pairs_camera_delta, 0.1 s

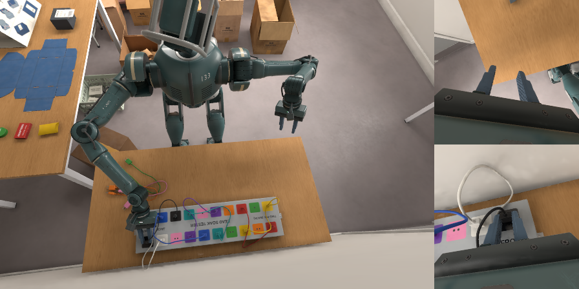R -294 396 879, 5 95 31, -99 8 -8, 21. L 303 -69 909, 12 68 72, -86 -29 42, 42. Base. Camera 1045, 4 -41 -91

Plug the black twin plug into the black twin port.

R: position x=+1 y=-1 z=-1 rotation rx=+1.2 ry=-0.4 rz=+0.1 grip=-20 | L: position x=+0 y=+0 z=-1 | base forward=+0 left=+0 turn_left=+0.0
